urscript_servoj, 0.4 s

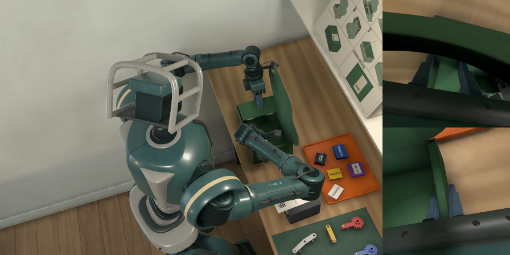R joints 68 11 -102 107 37 -97 118, 403 -15 22, 49 -18 -85, -32 -95 2, 9. L joints 51 41 -52 93 77 -94 23, 467 188 77, -9 -27 -96, -31 -91 28, 43. Torso joints 399. Base. Camera -161 -821 1591, 19 57 -80, 85 -50 -16
servoj([1.1838, 0.1957, -1.7889, 1.8589, 0.6443, -1.7014, 2.0638]) # right
rq_move(233) # right
servoj([0.8909, 0.7167, -0.9062, 1.6286, 1.3480, -1.6433, 0.3986]) # left
rq_move(155) # left
set_torso([0.399])
set_base([0.000, 0.000, 0.0000])

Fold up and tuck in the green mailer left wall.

servoj([1.1779, 0.1701, -1.8272, 1.8389, 0.6037, -1.7182, 2.0761]) # right
rq_move(255) # right
servoj([0.8917, 0.6810, -1.0480, 1.7305, 1.0399, -1.6219, 0.5433]) # left
rq_move(178) # left
set_torso([0.398])
set_base([0.000, 0.000, -0.0001])
